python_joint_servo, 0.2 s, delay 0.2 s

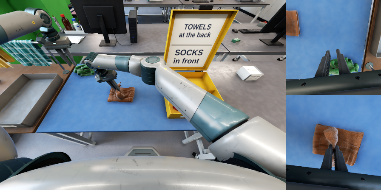R joints 80 -23 -94 49 -103 100 -107, 580 194 87, 1 -30 -95, 0 95 -30, 8. L joints 102 52 -105 70 -81 88 -153, 690 495 232, 0 0 -100, -18 98 0, 20. Torso joints 733. Base. Head 0 54. Camera 129 4 648, 58 0 -82, 0 -100 0
right.servo_j([1.392, -0.401, -1.642, 0.861, -1.792, 1.746, -1.873])
right.gripper.move(0.008)
left.servo_j([1.785, 0.912, -1.824, 1.225, -1.422, 1.533, -2.668])
left.gripper.move(0.020)
torso.move(0.733)
base.move(0.000, 0.000, 0.000)
head.move(0.000, 0.949)

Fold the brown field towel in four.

right.servo_j([1.342, -0.359, -1.611, 0.911, -1.810, 1.601, -1.859])
right.gripper.move(0.005)
